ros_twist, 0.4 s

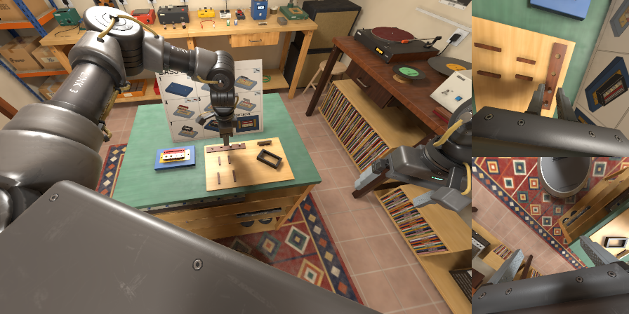R 391 -239 236, 0 0 -100, 0 100 0, 110. L 543 229 66, -1 0 -100, 88 48 0, 24. Base. Head 21 54. Camera 119 25 595, 55 21 -81, 35 -94 0

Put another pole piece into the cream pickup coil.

right_twist: {linear: {x: 0.000, y: 0.000, z: 0.000}, angular: {x: 0.00, y: 0.00, z: 0.00}}
right_gripper: {position: 0.110}
left_twist: {linear: {x: 0.023, y: -0.028, z: -0.038}, angular: {x: 0.00, y: 0.00, z: 0.00}}
left_gripper: {position: 0.024}
cmd_vel: {linear: {x: 0.000, y: 0.000}, angular: {z: 0.000}}
head: {pan: 0.00, tilt: 0.00}
